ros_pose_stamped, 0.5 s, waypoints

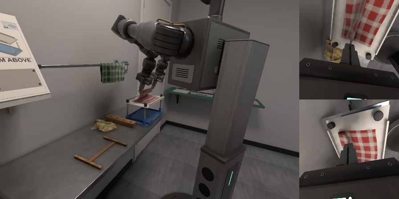R 619 -123 236, 25 18 -95, -83 -46 -31, 2. L 502 81 247, 32 6 -94, -83 -46 -31, 2. Base. Camera -382 667 487, 76 -58 -28, -59 -81 7
right_pose: {position: {x: 0.6187, y: -0.1230, z: 0.2358}, orientation: {x: -0.852, y: 0.499, z: -0.064, w: 0.144}}
right_gripper: {position: 0.0020}
left_pose: {position: {x: 0.5017, y: 0.0814, z: 0.2471}, orientation: {x: -0.846, y: 0.507, z: -0.126, w: 0.109}}
left_gripper: {position: 0.0019}
base: {forward: 0.0000, left: 0.0000, turn_left: 0.000}

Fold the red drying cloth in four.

right_pose: {position: {x: 0.5970, y: -0.1345, z: 0.2108}, orientation: {x: -0.849, y: 0.497, z: -0.076, w: 0.164}}
right_gripper: {position: 0.0030}
left_pose: {position: {x: 0.4791, y: 0.0691, z: 0.2221}, orientation: {x: -0.841, y: 0.506, z: -0.136, w: 0.130}}
left_gripper: {position: 0.0029}
